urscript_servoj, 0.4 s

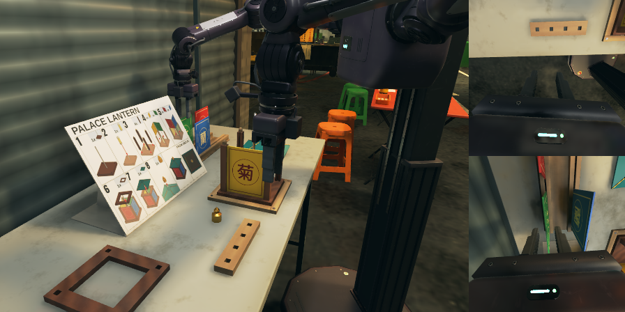R joints 96 30 -128 49 -65 26 51, 623 -349 966, 0 0 -100, -88 47 0, 29. L joints 124 66 -133 111 -74 8 -83, 431 344 1031, 0 0 -100, -56 -83 0, 34. Torso joints 825. Base. Camera 577 909 1295, -11 -92 -37, -99 12 2
servoj([1.6744, 0.5152, -2.2332, 0.8556, -1.1368, 0.4594, 0.8983]) # right
rq_move(187) # right
servoj([2.1565, 1.1473, -2.3236, 1.9334, -1.2922, 0.1348, -1.4500]) # left
rq_move(175) # left
set_torso([0.825])
set_base([0.000, 0.000, 0.0000])

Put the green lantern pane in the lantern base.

servoj([1.5817, 0.5005, -2.1648, 0.7819, -1.1303, 0.4119, 0.8584]) # right
servoj([2.1590, 1.1490, -2.3232, 1.9354, -1.2947, 0.1351, -1.4500]) # left
set_base([0.000, 0.000, 0.0004])
